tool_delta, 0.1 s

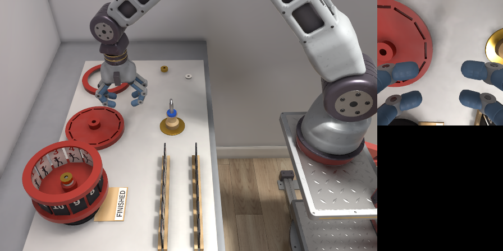R -186 671 746, 0 100 0, 100 0 8, 42, tips 18 -29 131, 18 29 130, -18 29 130, -18 -29 131. Base. Camera 807, 0 72 70, 100 0 0

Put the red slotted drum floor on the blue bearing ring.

R504452518501500499501t500500500i500500500m500500500r500500500 B500500500
